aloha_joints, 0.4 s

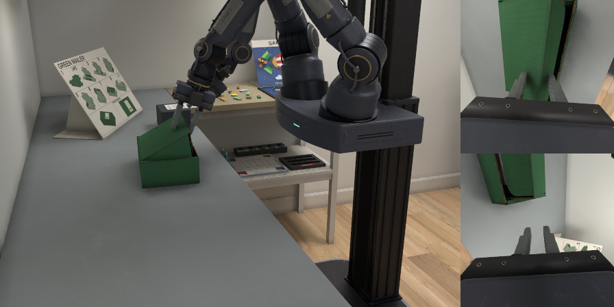R joints -45 41 -37 138 18 -38 -89, 457 -158 167, 77 -5 -64, 64 -5 77, 22. L joints -40 50 -20 103 -33 20 -39, 509 16 132, 38 -3 -93, -92 7 -38, 39. Torso joints 573. Base. Camera 776 1383 530, -27 -91 -33, -96 29 -2
[-0.703, 0.871, -0.348, 1.800, -0.580, 0.342, -0.684, 0.35, -0.779, 0.723, -0.644, 2.416, 0.313, -0.664, -1.556, 0.20, 0.573, 0.000, 0.000, 0.000]

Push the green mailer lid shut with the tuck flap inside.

[-0.719, 0.891, -0.370, 1.816, -0.586, 0.306, -0.663, 0.34, -0.782, 0.725, -0.643, 2.417, 0.316, -0.665, -1.555, 0.20, 0.573, 0.000, 0.000, 0.000]
